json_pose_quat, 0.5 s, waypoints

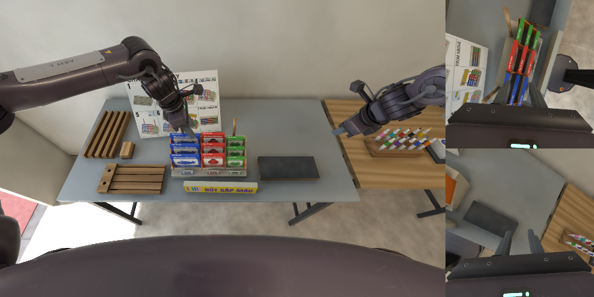R 511 -399 291, 38 0 -92, 52 -83 21, 34. L 529 111 266, 5 -26 -96, -99 -17 -1, 40. Base. Head 0 57. Camera 126 -1 770, 54 0 -84, 0 -100 0
{"right": {"position": [0.511, -0.399, 0.291], "rotation": [0.057, 0.938, 0.287, 0.187], "gripper": 0.034}, "left": {"position": [0.529, 0.111, 0.266], "rotation": [0.085, 0.757, -0.639, 0.106], "gripper": 0.040}, "base": [0.000, 0.000, 0.000], "head": [0.001, 0.999]}

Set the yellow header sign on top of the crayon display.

{"right": {"position": [0.512, -0.399, 0.290]}, "left": {"position": [0.400, -0.020, 0.174], "rotation": [-0.001, 0.697, -0.717, -0.001]}}
